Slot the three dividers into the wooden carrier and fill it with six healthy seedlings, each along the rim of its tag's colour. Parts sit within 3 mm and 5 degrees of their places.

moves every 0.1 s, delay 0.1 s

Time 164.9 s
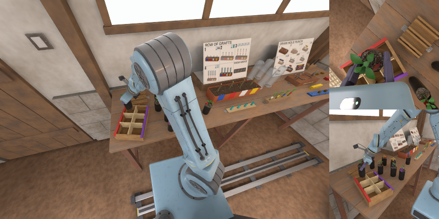C550 R440623373446580526541498591048e497533303

hold
R500509501
R500518501
R500525501500499501500
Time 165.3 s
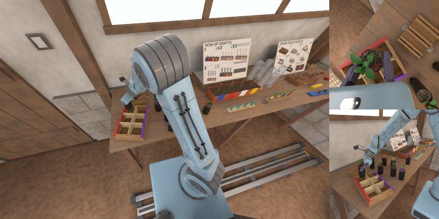C550 R440627374446580526541498591048e496534305

R501525500
R501523500
R500519499
R500515500
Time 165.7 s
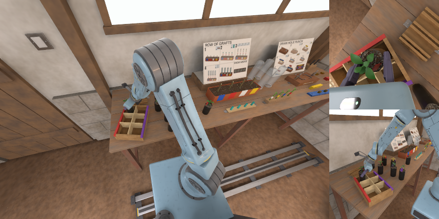C550 R440637374445579525540498592048e494538312

R500510501
R500505500
hold
hold
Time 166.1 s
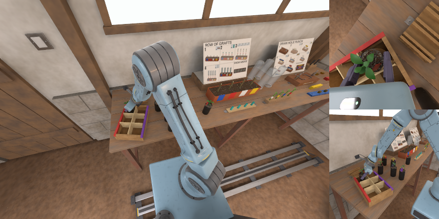C550 R440640374445579525540499592048e493539313

hold
R500500500500500500510
R500500500500500500507
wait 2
R500499500
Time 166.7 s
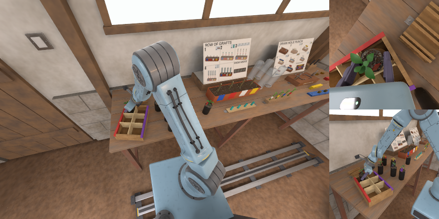C550 R440640374445579525540498592056e493539313

R501498502
R504490502
R508479499
R514469495
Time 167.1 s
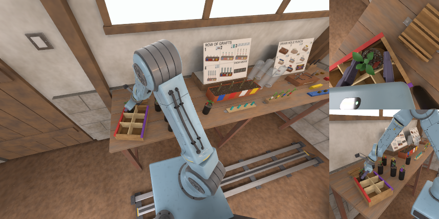C550 R442635374445579525540498592056e495537311

R522463494
R533468496500502500500
R544481498500504500500
R551493499499507499500
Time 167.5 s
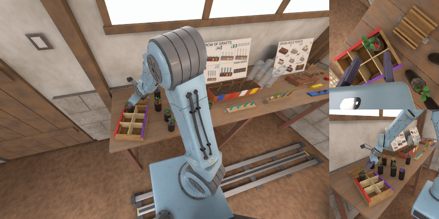C550 R456623372445579527542498591056e507529303

R555497500499510499500
R553498499500511499500
R555498500500513499500
R553498500499513499500
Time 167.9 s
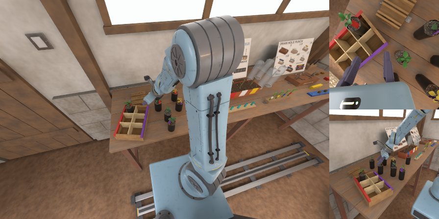C550 R477622372451580534555498584056e515525299

R554499500499513499500
R555500500499512499500
R554500500499512500500
R554500500499513500500
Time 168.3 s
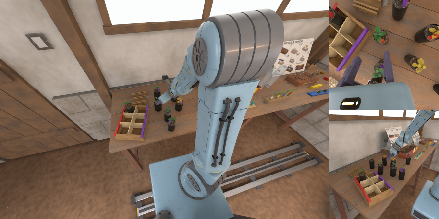C550 R504621372459581543571499570056e526522294

R554500499499513499500
R554500499499513499500
R554500500499512499500
R554500500499512499500
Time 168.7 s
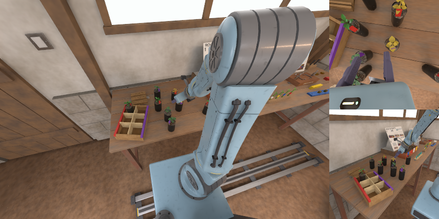C550 R529621372469582549584499555056e531521293

R554501500499513500500
R555501500500513500500
R554501500500512499500e504503511
R553501499499512499500
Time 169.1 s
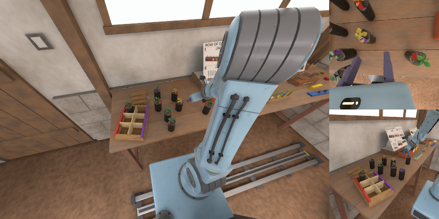C550 R553621372479582553593500538056e534522296

R553502499499511500500
R550502500499509500500
R542503500499506500500
R534503500500503500500
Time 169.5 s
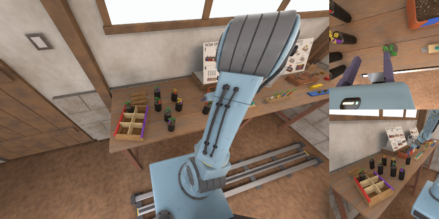C550 R574622371486583554597500525056e538524304

R525504500
R515504500
R506502500500501499500
hold
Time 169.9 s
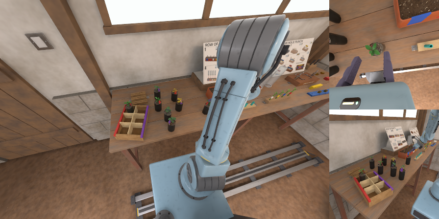C550 R582624371487583554597500524056e540526309

R499500499500500500500
R500500500
hold
R499506502500500500508
R498515504
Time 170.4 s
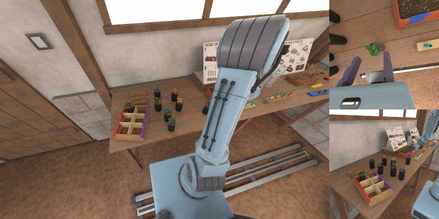C550 R582624372487583554597500524056e541527310

R498524506
R497530507
R496530507
R496526506
